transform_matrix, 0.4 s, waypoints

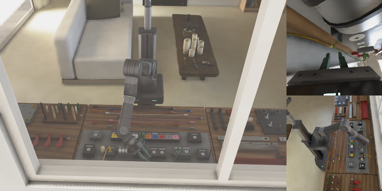R 711 13 78, 42 69 -58, -85 52 0, 27. Base. Camera 1789 9 1422, -78 -2 -63, -2 100 0
matrix: -0.304 -0.854 0.422 0.711 -0.499 0.520 0.693 0.013 -0.811 0.000 -0.585 0.078; gripper: 0.027
base: 0.000 0.000 0.000

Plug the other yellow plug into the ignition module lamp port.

matrix: -0.270 -0.882 0.386 0.772 -0.508 0.471 0.721 0.047 -0.818 -0.002 -0.575 0.020
